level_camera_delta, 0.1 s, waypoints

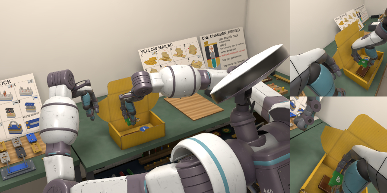R -117 850 1461, 1 100 0, -45 0 89, 38, tips 21 28 153, 30 86 154, 6 86 154. L -269 761 1375, 26 97 -2, -7 0 -100, 36, tips 21 -30 153, 30 -86 155, 6 -86 155. Base. Camera 1849, -2 45 89, 100 5 0

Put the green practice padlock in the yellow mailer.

R485550504500496501485t502528492i500481494m500490497 L502500500500500500501t500500500i500500500m500500500 B500500500
